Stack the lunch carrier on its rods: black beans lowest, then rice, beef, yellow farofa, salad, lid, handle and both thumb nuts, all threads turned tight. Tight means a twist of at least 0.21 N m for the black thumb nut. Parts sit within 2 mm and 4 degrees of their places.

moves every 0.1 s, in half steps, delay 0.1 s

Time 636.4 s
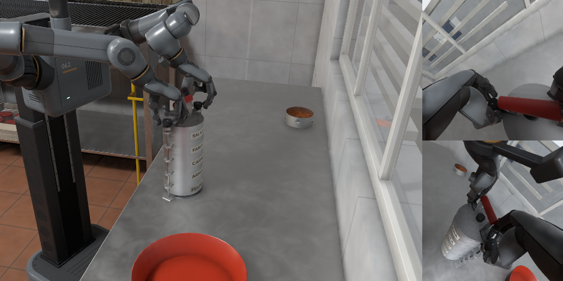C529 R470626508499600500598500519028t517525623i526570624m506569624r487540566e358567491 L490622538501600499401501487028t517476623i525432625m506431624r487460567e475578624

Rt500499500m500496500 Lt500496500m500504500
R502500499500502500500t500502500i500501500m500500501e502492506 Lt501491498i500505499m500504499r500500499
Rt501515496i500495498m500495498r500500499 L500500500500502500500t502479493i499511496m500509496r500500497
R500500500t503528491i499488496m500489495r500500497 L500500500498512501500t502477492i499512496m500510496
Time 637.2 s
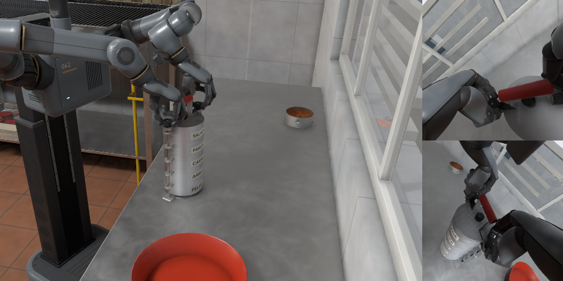C529 R470626507499600501599501510019t517530623i525565624m506565624r487540563e358566492 L490622538501600499402501521019t517471623i525436624m506435624r487460562e477579631

R503500501498572501500t504528489i499486496m500485494r500500497 L498500501500594500500
R503500501500586500500t505524492i499489497m500488496 L499500503501590502500t502481494m500508497r500499497
R502500499500594500500t505519494i499492498m500490497r500501497e541458542 L498500501499582503500t502484495i499510497m500507497
R502500499500602500500t505516495i499493498m500492497 L500500500498574501500t501487497i499508498m500506498r500499498
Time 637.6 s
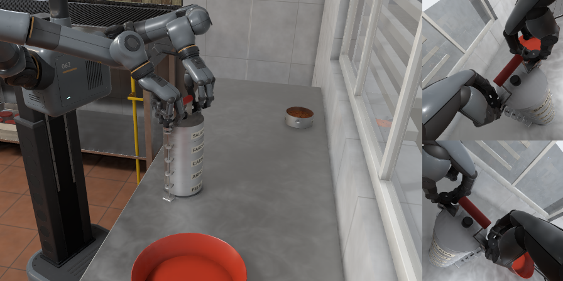C529 R470626508499600500589501455019t515530623i525565624m506566624r487541559e360559497 L490622538501600500440501580019t517471623i525435625m506435624r487459559e481585645

R502500499500600500500t504513497i500495499m500493498r500501498e567462556 L501500502498552501500t501489497m500505498r500499499
R502500499500590500500t503511497r500501499 L500500500500528500500t501489497i499507498r500499499
R500500500500556500500i500496499m500494498r500501499 L500500500500512500500t500491498m500504499r500499499
Rt503512497r500501499
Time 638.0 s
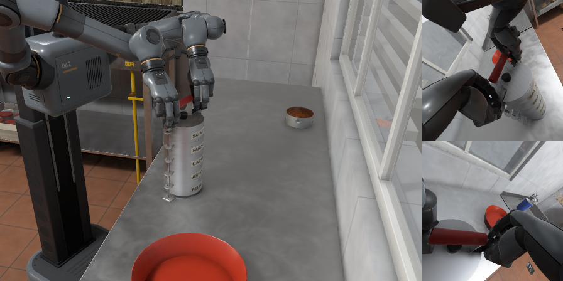C529 R470626507500600500540500408020t516529623i525565624m506565625r487542557e373551508 L490622538501600499469501595020t518471623i525435625m506435624r487458557e482592649

R497500499
Ri500495499
Rt503515496i499494498m500493497
Li500506498
R498500501500502500500t503516496i499492498m500491497 Lm500503499
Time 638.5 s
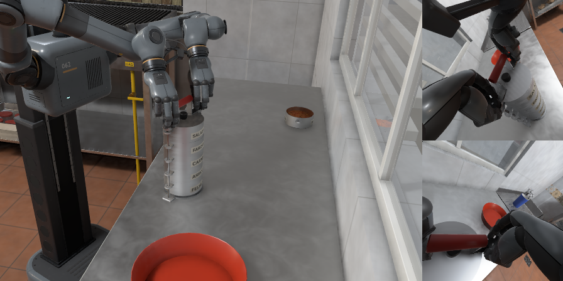C529 R470626507500600500537500407020t516529623i525565624m506565624r486543556e375551510 L490622538501600499470501595020t518472623i525435625m506435624r486457556e482592649

Rt503517495 L499500503t499491498
Rt503518495i499491498 Lt499490497
Rt503517495i499492498 Lt499490497i499507498m500504498
R500500500t503515496 Lt500489497i499508498m500505498
Rt503514496i499493498m500492497 Lt500487496i499509497m500506497
Rt502508498i500496499m500496499 Lt500493498i500505499m500504499
Rt500501500i500499500m500499500 Lt500499500i500501500m500501500
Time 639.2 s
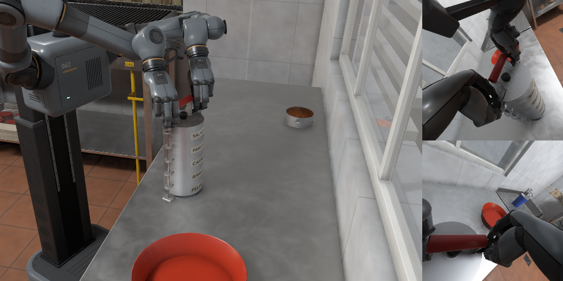C529 R470626507500600500536500407020t517529623i525565624m506565624r486543556e375551510 L490622538501600499470501595020t517471623i525435624m506435624r486457556e482592649

R498500501500486500500t500499500i500501500m500501500 L498498501500498500500t500501500i500499500m500499500
R498500501500462500500t500499500i500502500m500502500 Lt500502500i500498500m500498500
R498500501500436500500t500499500i500502500m500502500e452514465 L498500501500486500500t500502500i500498500m500498500
R498500501500412500500t500498500i500503500m500502500 L500500500500464500500t500503500i500498500m500497500
